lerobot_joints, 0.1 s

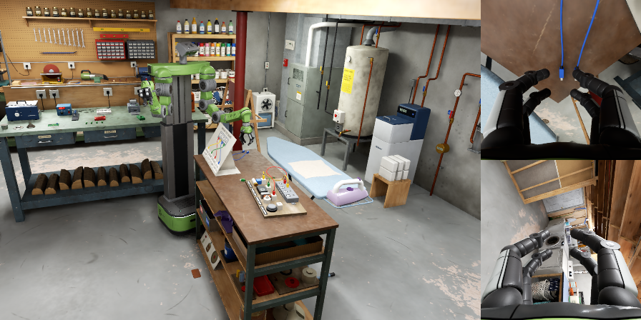R joints 41 -7 94 57 39 -73 22, 579 -537 567, 90 -41 -11, 0 -24 97, 30, tips 18 -23 147, 18 23 147, -18 23 147, -18 -23 147. L joints 13 -6 56 64 116 147 132, 502 317 100, 1 9 -100, -89 -44 -5, 35, tips 19 25 147, 18 -25 146, -18 -25 146, -18 25 146. Torso joints 761. Base. Camera 2643 -1318 1091, -74 55 -39, 58 81 4
{"right_j1.pos": 41.1, "right_j2.pos": -6.6, "right_j3.pos": 94.0, "right_j4.pos": 56.8, "right_j5.pos": 38.9, "right_j6.pos": -72.8, "right_j7.pos": 22.1, "right_grip.pos": 24, "right_thumb_x.pos": 18.3, "right_thumb_y.pos": -23.2, "right_thumb_z.pos": 146.7, "right_index_x.pos": 18.4, "right_index_y.pos": 22.8, "right_index_z.pos": 146.7, "right_middle_x.pos": -18.4, "right_middle_y.pos": 23.0, "right_middle_z.pos": 146.8, "right_ring_x.pos": -18.4, "right_ring_y.pos": -22.7, "right_ring_z.pos": 146.8, "left_j1.pos": 13.2, "left_j2.pos": -5.6, "left_j3.pos": 55.8, "left_j4.pos": 63.8, "left_j5.pos": 115.7, "left_j6.pos": 146.8, "left_j7.pos": 132.2, "left_grip.pos": 27, "left_thumb_x.pos": 18.8, "left_thumb_y.pos": 25.2, "left_thumb_z.pos": 146.7, "left_index_x.pos": 18.4, "left_index_y.pos": -25.4, "left_index_z.pos": 146.3, "left_middle_x.pos": -18.4, "left_middle_y.pos": -24.7, "left_middle_z.pos": 146.3, "left_ring_x.pos": -18.4, "left_ring_y.pos": 24.7, "left_ring_z.pos": 146.2, "t1.pos": 761.3, "forward.pos": 0.0, "left.pos": 0.0, "turn_left.pos": 0.0}

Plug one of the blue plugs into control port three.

{"right_j1.pos": 41.2, "right_j2.pos": -6.6, "right_j3.pos": 94.0, "right_j4.pos": 56.9, "right_j5.pos": 38.9, "right_j6.pos": -72.7, "right_j7.pos": 22.1, "right_grip.pos": 24, "right_thumb_x.pos": 18.3, "right_thumb_y.pos": -23.2, "right_thumb_z.pos": 146.7, "right_index_x.pos": 18.4, "right_index_y.pos": 22.8, "right_index_z.pos": 146.7, "right_middle_x.pos": -18.4, "right_middle_y.pos": 23.0, "right_middle_z.pos": 146.8, "right_ring_x.pos": -18.4, "right_ring_y.pos": -22.7, "right_ring_z.pos": 146.8, "left_j1.pos": 14.9, "left_j2.pos": -4.1, "left_j3.pos": 48.4, "left_j4.pos": 67.3, "left_j5.pos": 122.2, "left_j6.pos": 141.3, "left_j7.pos": 136.9, "left_grip.pos": 27, "left_thumb_x.pos": 18.8, "left_thumb_y.pos": 25.2, "left_thumb_z.pos": 146.7, "left_index_x.pos": 18.4, "left_index_y.pos": -25.5, "left_index_z.pos": 146.2, "left_middle_x.pos": -18.4, "left_middle_y.pos": -24.8, "left_middle_z.pos": 146.2, "left_ring_x.pos": -18.4, "left_ring_y.pos": 24.7, "left_ring_z.pos": 146.2, "t1.pos": 761.3, "forward.pos": 0.0, "left.pos": 0.0, "turn_left.pos": 0.0}
